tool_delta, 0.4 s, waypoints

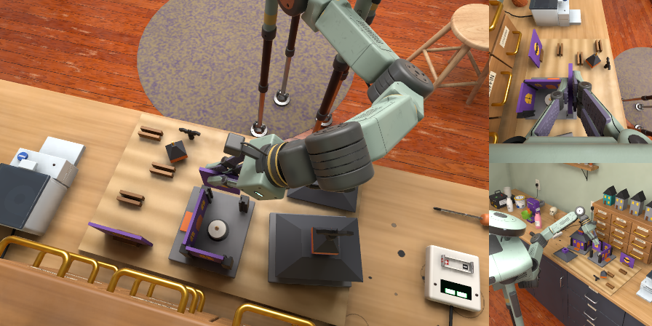R -50 527 210, -66 73 18, 27 0 96, 5. Base. Camera 713, -1 91 41, 100 1 0

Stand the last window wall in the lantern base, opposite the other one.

R494499501500500500495 B500500500
